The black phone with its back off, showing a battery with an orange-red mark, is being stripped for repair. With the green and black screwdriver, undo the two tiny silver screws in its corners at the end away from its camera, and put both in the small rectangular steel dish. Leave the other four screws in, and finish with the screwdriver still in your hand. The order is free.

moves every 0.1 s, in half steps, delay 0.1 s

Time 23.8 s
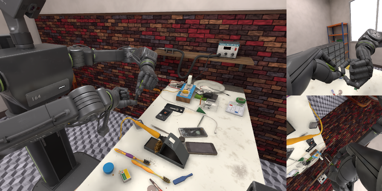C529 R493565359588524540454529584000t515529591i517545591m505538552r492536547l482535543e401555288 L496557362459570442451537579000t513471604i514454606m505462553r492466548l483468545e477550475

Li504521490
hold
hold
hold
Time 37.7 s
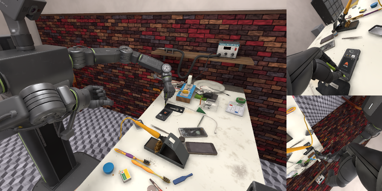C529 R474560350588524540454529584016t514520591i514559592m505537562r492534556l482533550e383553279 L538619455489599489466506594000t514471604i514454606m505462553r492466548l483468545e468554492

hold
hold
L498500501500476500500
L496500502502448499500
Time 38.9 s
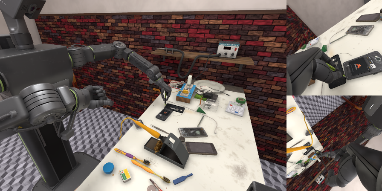C529 R474560350588524540454529584016t514520591i514559592m505537562r492534556l482533550e383553279 L537619456500599485403504525000t514471604i514454606m505462553r492466548l483468545e455548505

L497500499500388496500
L497500499500376496500
L496500497500368496500
L494500497500366496500e576502418
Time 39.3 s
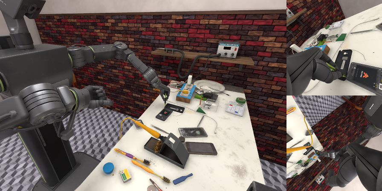C529 R474560350588524540454529584016t514520591i514559592m505537562r492534556l482533550e383553279 L536619456510599488407505463000t514471604i514454606m505462553r492466548l483468545e458549503

L492502493501376497500e579486407
Re500504500 L492500493502392499500e577456395
L496496497503424501500e559452411
L499494503
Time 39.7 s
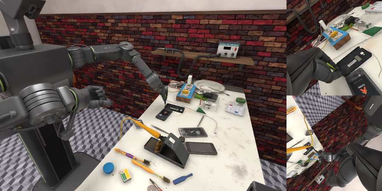C529 R474560350588524540454529584016t514520591i514559592m505537562r492534556l482533550e383553279 L536619455516599496450504413000t514471604i514454606m505462553r492466548l483468545e469547490

L500490504503496501500
L497488504502530499500
L499488503502572499500
L500492504500608500500e436526592
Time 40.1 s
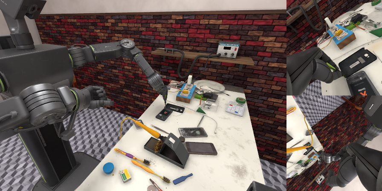C529 R474560350588524540454528584016t514520591i514559592m505537562r492534556l482533550e383553279 L536618456516599498452506412000t514471604i514454606m505462553r492466548l483468545e472542485

L502496504500634500500e417532604
L503498505500644500500
L504496503501638497500
L503496501501624497500
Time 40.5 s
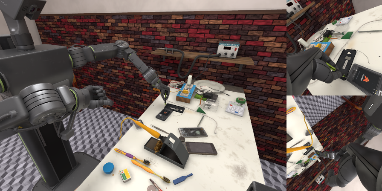C529 R474560350588524540454529584016t514520591i514559592m505537562r492534556l482533550e383553279 L536618456508599488406504466000t514471604i514454606m505462553r492466548l483468545e461546500

L503494501498612496500
L504494500498602496500
L505494502498594496500
L507494501498590496500
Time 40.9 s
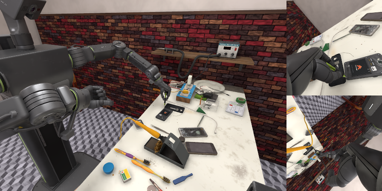C529 R474560350588524540454529584016t514520591i514559592m505537562r492534556l482533550e383553279 L536618456499599486404504528000t514471604i514454606m505462553r492466548l483468545e455547505

L506494499498596496500
L506494494497608499500
L504492491496610497500
L501494488495596498500
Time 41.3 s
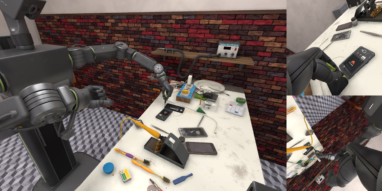C529 R474560350588524540454529584016t514520591i514559592m505537562r492534556l482533550e383553279 L537618456492599489433503574000t514471604i514454606m505462553r492466548l483468545e460549501

L497498490495568498500
L497502495497538499500
L496502497
L497506499
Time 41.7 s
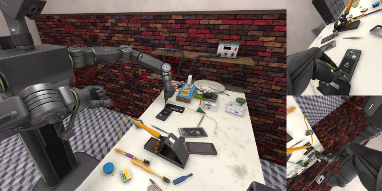C529 R474560350588524540454529584016t514520591i514559592m505537562r492534556l482533550e383553279 L538618455489599490464506593000t514471604i514454606m505462553r492466548l483468545e467552492

L497504499
hold
hold
hold
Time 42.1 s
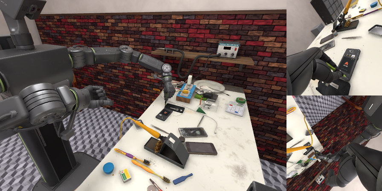C529 R474560350588524540454529584016t514520591i514559592m505537562r492534556l482533550e383553279 L538619455489599490466506594000t514471604i514454606m505462553r492466548l483468545e468553491

L497494499
L497490499
hold
hold
hold
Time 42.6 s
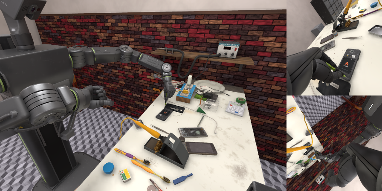C529 R474560350588524540454529584016t514520591i514559592m505537562r492534556l482533550e383553279 L538618455489599490466506594000t514471604i514454606m505462553r492466548l483468545e468552491

hold
L497498499501500497500
hold
L497502499500500496500
L497506499
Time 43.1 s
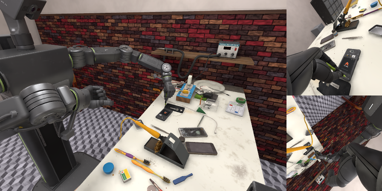C529 R474560350588524540454529584016t514520591i514559592m505537562r492534556l482533550e383553279 L538618455490599490466506594000t514471604i514454606m505462553r492466548l483468545e468552492

hold
hold
hold
L496500502500476500500
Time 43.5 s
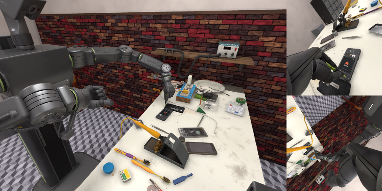C529 R474560350588524540454529584016t514520591i514559592m505537562r492534556l482533550e383553279 L538619455491599490466506594000t514471604i514454606m505462553r492466548l483468545e467553492

L495500503500450500500
L494500506502418499500
L492502507502400499500
L493500504499396498500
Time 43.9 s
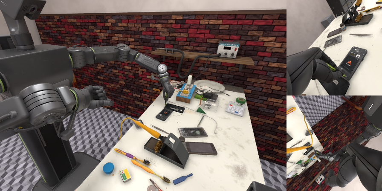C529 R474560350588524540454529584016t514520591i514559592m505537562r492534556l482533550e383553279 L538619456493599489441505580000t514471604i514454606m505462553r492466548l483468545e463551497

L493500499496404497500
L494500497495412496500
L494500497496412497500
L495500498498408496500
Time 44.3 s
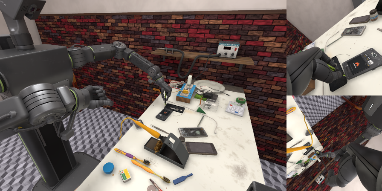C529 R474560350588524540454529584016t514520591i514559592m505537562r492534556l482533550e383554279 L537619456499599487410505543000t515471604i514454606m505462553r492466548l483468545e456548504

L495500498498400496500
L497500499500390496500
L496500497500380496500
L496500497501374497500
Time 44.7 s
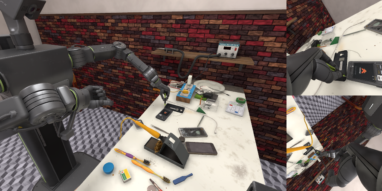C529 R474560350588524540454529584016t514520591i514559592m505537562r492534556l482533550e383554279 L536619456507599488402505483000t515471604i514454606m505462553r492466548l483468545e456549504

L494500497501372497500
L493502495502382499500e572496415
Re500500500 L493500495502400499500e570470410
L495498498502434499500e549462430
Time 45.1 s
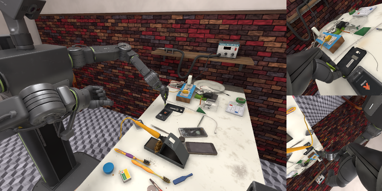C529 R474560350588524540454529584016t514520591i514559592m505537562r492534556l482533550e383553279 L536619456514599495435505424000t515471604i514454606m505462553r492466548l483468545e466549494

L498494501502470499500
L500490504503504501500
L500488504503536501500
L500490504503576501500
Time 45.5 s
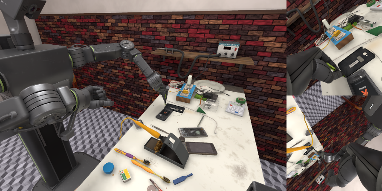C529 R474560350588524540454528584016t514520591i514559592m505537562r492534556l482533550e383553279 L536618456515599498448506415000t515471604i514454606m505462553r492466548l483468545e471544487

L501494502502610499500
L501496502500632500500
L501496502500638500500
L504496503499628498500
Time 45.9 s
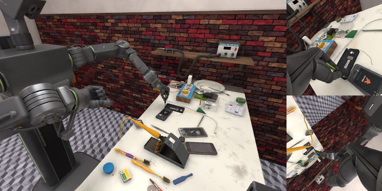C529 R474560350588524540454529584016t514520591i514559592m505537562r492534556l482533550e383553279 L536618456510599492410505458000t515471604i514454606m505462553r492466548l483468545e463545498

L503496501498616496500
L504494500498606496500
L504494500498596496500
Re501500502 L507492501498590496500e511508492
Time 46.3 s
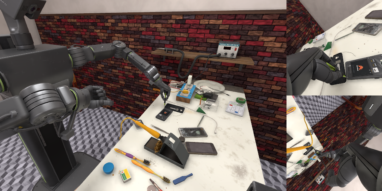C529 R474560350588524540454529584016t514520591i514559592m505537562r492534556l482533550e383553279 L536618456502599488403504522000t515471604i514454606m505462553r492466548l483468545e455547505

L506494499498588496500e521516480
L505494497499600498500
L503494494496612497500
L501494490496606497500
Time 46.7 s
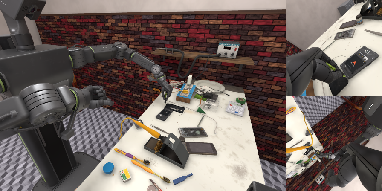C529 R474560350588524540454529584016t514520591i514559592m505537562r492534556l482533550e383554279 L537618456495599489427504568000t515471604i514454606m505462553r492466548l483468545e457549503

L501496488494586497500
L498498492496554497500
L497502495
L497504499
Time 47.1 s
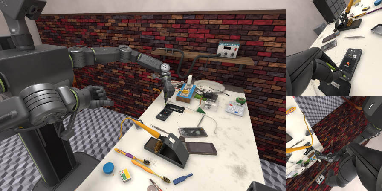C529 R474560350588524540454529584016t514520591i514559592m505537562r492534556l482533550e383554279 L538618455491599489464507593000t515471604i514454606m505462553r492466548l483468545e466552494

L497506499
L497504499
hold
hold
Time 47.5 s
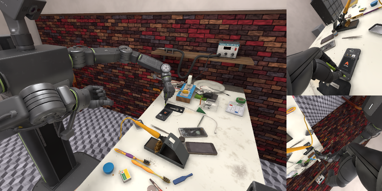C529 R474560350588524540454529584016t514520591i514559592m505537562r492534556l482533550e383554279 L538619455491599490466507594000t515471604i514454606m505462553r492466548l483468545e467553493

L498500501501474502500
L498500501501448502500
L496500505501418502500
L494502506501402502500
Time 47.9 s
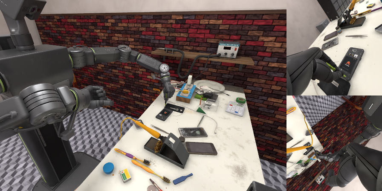C529 R474560350588524540454529584016t514520591i514559592m505537562r492534556l482533550e383554279 L538619455492599490456506590000t515471604i514454606m505462553r492466548l483468545e465553495

L494500506500396500500
L492500502496402497500
L493500499496408497500
L492500498496408497500
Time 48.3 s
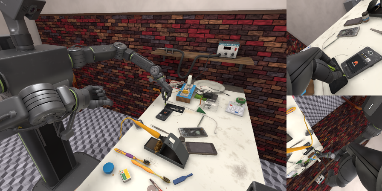C529 R474560350588524540454529584016t514520591i514559592m505537562r492534556l482533550e383554279 L537619456498599487412504548000t515471604i514454606m505462553r492466548l483468545e457549503

L494500497498404496500
L495500498498396496500
L497500499500384496500
L496500497500374496500
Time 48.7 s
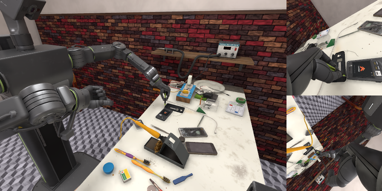C529 R474560350588524540454529584016t514520591i514559592m505537562r492534556l482533550e383554279 L536619456505599487400504496000t515471604i514454606m505462553r492466548l483468545e455549505

L495500498500366496500e565502435
L493500495501366497500e574498419
Re500498500 L492502493502376499500e581476402
Re500502500 L492502493502394499500e578448392
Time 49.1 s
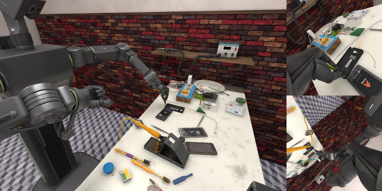C529 R474560350588524540454529584016t514520591i514559592m505537562r492534556l482533550e383553279 L536619456513599493429504430000t515471604i514454606m505462553r492466548l483468545e463549497

L496496497504428498500e555446416
L499494503504464498500
L501490506503500501500
L500488504503532501500
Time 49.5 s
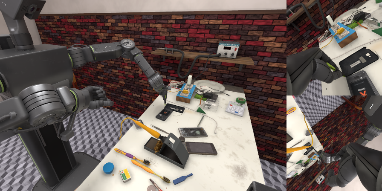C529 R474560350588524540454528584016t514520591i514559592m505537562r492534556l482533550e383554279 L536619455515599499460505409000t515471604i514454606m505462553r492466548l483468545e473543484

L500490504500574500500
L501494502500612500500e433528595
Re503494501 L504496503500636500500
L503496505501646497500
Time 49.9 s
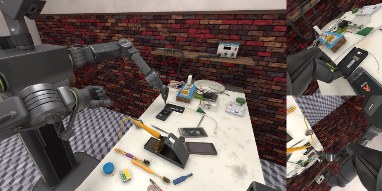C529 R474560350588524540454529584016t514520591i514559592m505537562r492534556l482533550e383554279 L536618456512599493426504433000t515471604i514454606m505462553r492466548l483468545e468543492

L503494505501636497500
L503496501498624496500
L504496498498610496500
L506494499498600496500
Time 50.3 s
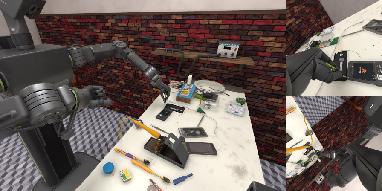C529 R474560350588524540454529584016t514520591i514559592m505537562r492534556l482533550e383553279 L536618456503599488400504502000t515471604i514454606m505462553r492466548l483468545e456547504

Re501500502 L507492501498594496500e504510495
Re500500500 L507492501498590496500e517516486
L505494497498598496500
L503494494497612499500
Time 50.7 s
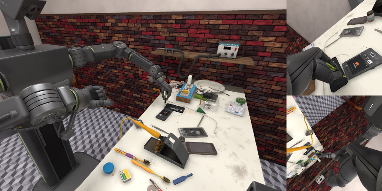C529 R474560350588524540454529584016t514520591i514559592m505537562r492534556l482533550e383553279 L537618456497599488415504552000t515471604i514454606m505462553r492466548l483468545e456548504

L502494487496610497500
L500494487495594498500
L499498489496564497500
L498502496
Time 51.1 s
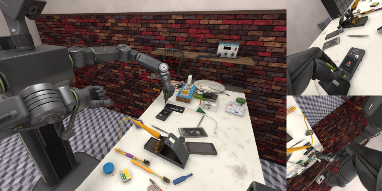C529 R474560350588524540454529584016t514520591i514559592m505537562r492534556l482533550e383553279 L538618455491599490457505590000t515471604i514454606m505462553r492466548l483468545e464551496

L497504499
L496506500
L497504499500500500500
L497502499
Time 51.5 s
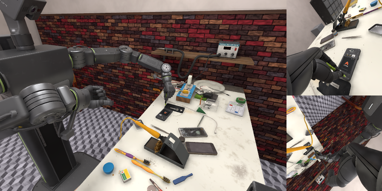C529 R474560350588524540454529584016t514520591i514559592m505537562r492534556l482533550e383553279 L538619455490599491466506594000t515471604i514454606m505462553r492466548l483468545e467553492

hold
hold
hold
L498500501500474500500
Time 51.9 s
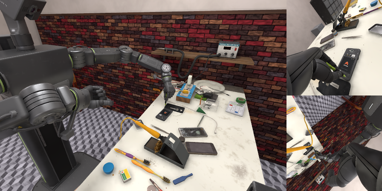C529 R474560350588524540454529584016t514520591i514559592m505537562r492534556l482533550e383553279 L538619455490599491466506594000t515471604i514454606m505462553r492466548l483468545e467553492

L496500502500448500500
L496500505500418500500
L494502506499402498500
L493502504499396498500
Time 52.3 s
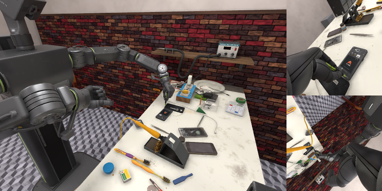C529 R474560350588524540454529584016t514520591i514559592m505537562r492534556l482533550e383553279 L538619455492599489440504580000t515471604i514454606m505462553r492466548l483468545e463552497

L492500502498402496500
L492500498496408497500
L492500498496410497500
L492500498496404497500
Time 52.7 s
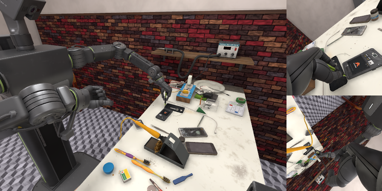C529 R474560350588524540454529584016t514520591i514559592m505537562r492534556l482533550e383553279 L537619456499599487407504537000t515471604i514454606m505462553r492466548l483468545e456549504

L495500498498396496500
L497500499500384496500
L496500497500374496500
L495500498500366496500
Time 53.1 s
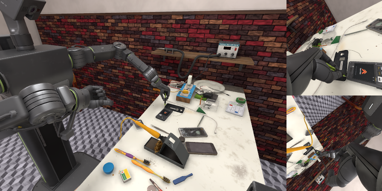C529 R474560350588524540454529584016t514520591i514559592m505537562r492534556l482533550e383553279 L536619456507599488402504479000t515471604i514454606m505462553r492466548l483468545e456549504

L494500497501366497500e574498419
L492502493502382499500e579480407
Re500500500 L493502492503400501500e575450398
L495498496504428498500e557444412
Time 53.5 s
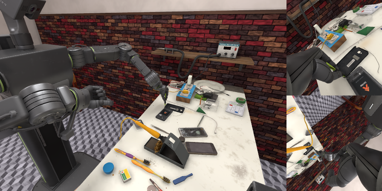C529 R474560350588524540454529584016t514520591i514559592m505537562r492534556l482533550e383552279 L536619456514599495440504420000t515471604i514454606m505462553r492466548l483468545e467549493

L498494501504456498500
L500492504504490498500
L498490505503520501500
L498488505501560502500
